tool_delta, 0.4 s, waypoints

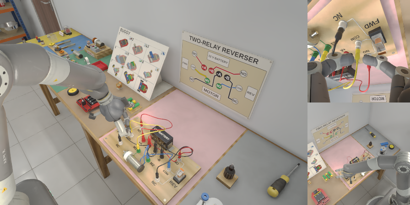R -129 638 568, 37 93 2, -14 4 99, 16, tips 0 -21 158, 30 124 157, 0 18 160, -30 124 158. Base. Camera 1553, -2 66 75, 100 3 0

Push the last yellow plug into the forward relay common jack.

R496499497499517501498t500502500i500500500m500500500r500501499 B500500500
